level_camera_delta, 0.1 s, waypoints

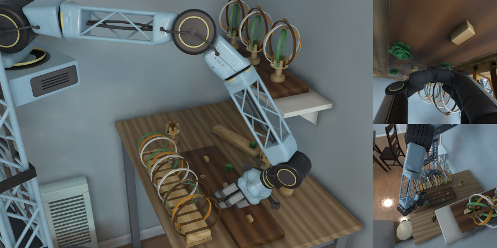R 139 879 1020, -56 70 44, -59 4 -81, 54, tips 0 -23 176, 30 -25 119, 0 54 178, -30 31 178. Base. Camera 949, 0 51 86, 100 0 0

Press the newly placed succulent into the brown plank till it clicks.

R512494516500500500500t500500500i500500500m500501501r500500500
